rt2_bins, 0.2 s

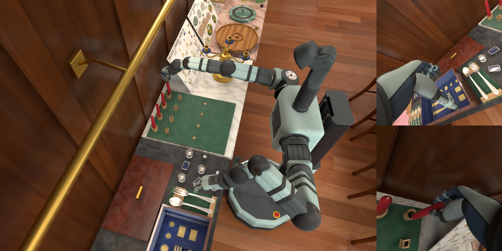R 720 -365 169, 1 0 -100, 75 -66 0, 11, tips 13 28 104, 20 52 105, 5 52 105, -9 34 50. L 424 369 354, 0 0 -100, -100 -1 0, 81, tips 13 10 103, 18 -89 104, 3 -89 105, -11 -90 102. Base. Camera 445 746 1344, 8 -55 -83, -99 -11 -2

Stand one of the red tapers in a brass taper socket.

0 109 120 163 128 128 128 255 129 129 128 128 128 128 128 128 128 128 129 127 128 128 128 128 128 128 0 128 128 128 128 128 128 128 128 128 128 128 128 128 128 128
